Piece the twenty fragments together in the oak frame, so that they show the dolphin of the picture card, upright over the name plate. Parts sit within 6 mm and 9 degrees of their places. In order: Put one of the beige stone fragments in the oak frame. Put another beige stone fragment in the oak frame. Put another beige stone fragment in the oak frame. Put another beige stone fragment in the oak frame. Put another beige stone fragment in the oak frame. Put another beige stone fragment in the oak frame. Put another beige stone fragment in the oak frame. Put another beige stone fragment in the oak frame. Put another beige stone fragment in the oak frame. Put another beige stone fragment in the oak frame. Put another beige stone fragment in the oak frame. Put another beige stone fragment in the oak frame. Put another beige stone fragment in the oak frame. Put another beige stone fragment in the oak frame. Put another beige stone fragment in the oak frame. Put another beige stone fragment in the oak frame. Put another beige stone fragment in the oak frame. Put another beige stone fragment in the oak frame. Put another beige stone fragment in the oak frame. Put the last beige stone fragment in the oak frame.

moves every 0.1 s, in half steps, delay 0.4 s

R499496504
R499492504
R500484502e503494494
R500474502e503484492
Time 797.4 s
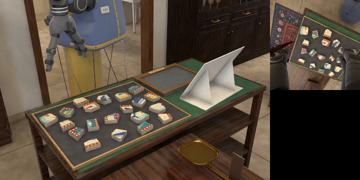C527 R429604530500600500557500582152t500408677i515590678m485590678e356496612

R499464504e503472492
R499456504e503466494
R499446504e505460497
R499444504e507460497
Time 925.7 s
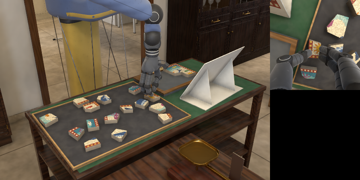C527 R516662566499600500440500420024t500477676i515523678m485524678e419528572

hold
Rt500505500i500495500m500495500
hold
Rt500505500i500494500m500495500
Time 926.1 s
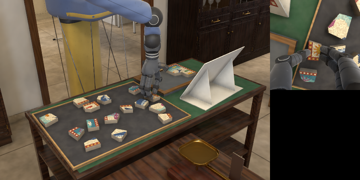C527 R516664566500600500440500420027t500474676i515524678m485525678e419529572

Rt500505500i500493499m500495500
R499500504t500505500m500495500
Rt500500499i500493499m500495500
Rt500503499i500496499m500497499
Rt500508497i500493497m500494497
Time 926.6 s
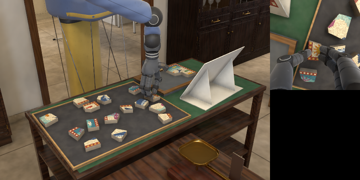C527 R516663566500600500440500420020t500479677i515522679m485520678e419529572

Rt500513495i500490496m500492496
Rt500514495i500489496m500491496
Rt500513495
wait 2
R499486504
R501470506500502500500
R508454511500508500500
R517448521500514500500
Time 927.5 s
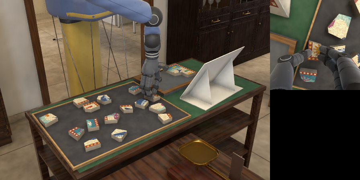C527 R516663566500600500440500420019t500479677i515521679m485519678e419529572

R531458535500526500500e530486505
R547470548500540500500
R561482562500552502500
R570494571500562502500
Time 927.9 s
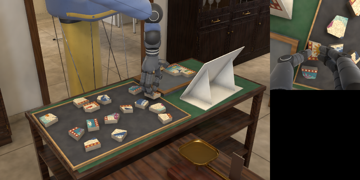C527 R517657568500600500436500423018t500479677i515521679m485519678e418526572

R575498578500566500500
R573496578500566500500
R575494578500566500500e585500523
R575496576500566500500
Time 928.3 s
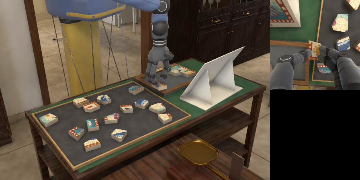C527 R529652578500600500415500448018t500479677i515521679m485519678e431527574

R577496577498566498500
R573500578500566498500
R575498576500566500500e593482541
R574502574500564500500
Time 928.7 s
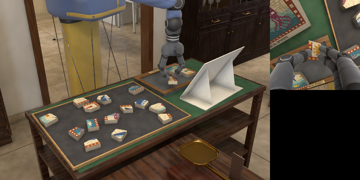C527 R546652594499600500400499495018t500479677i515521679m485519678e449528578

R570502571498560500500
R555512561500552500500e564522534
R543510547500540498500
R531510535500530498500
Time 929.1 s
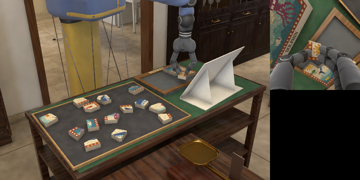C527 R563652610499600500410499543018t500479677i515521678m485519678e468528585

R519508523500520498500
R512502514498510498500
R507498509498504500500e519478511
R501498506e515474508
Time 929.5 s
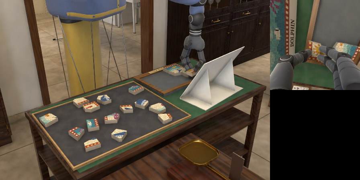C527 R575655621499600500431499572018t500479677i515521678m485519678e479532591

hold
hold
hold
R498498502500504500500
